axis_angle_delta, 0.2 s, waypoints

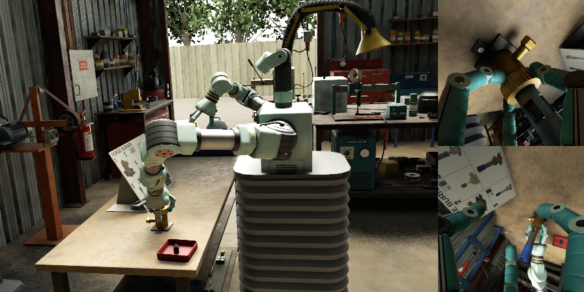R 415 -253 325, 51 18 -84, -63 75 -22, 80, tips 0 -48 147, 41 24 146, -42 24 146. L 498 65 67, 13 -56 -82, 94 -20 29, 45, tips 0 36 146, 15 -8 140, -32 -23 146. Base. Camera 22 1475 653, 16 -96 -22, -99 -15 -5

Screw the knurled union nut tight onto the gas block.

right position: 0.0 0.1 0.0; gripper: 8.0; index: 0.0 0.0 0.0; middle: 0.0 0.0 0.0
left position: 0.4 0.2 0.0; rotation: 0.00 0.01 -1.00 11.5; gripper: 3.1; thumb: 0.0 -0.8 -0.1; index: 0.7 -0.6 0.4; middle: 0.9 1.6 -0.3
base: 0.0 0.0 0.0
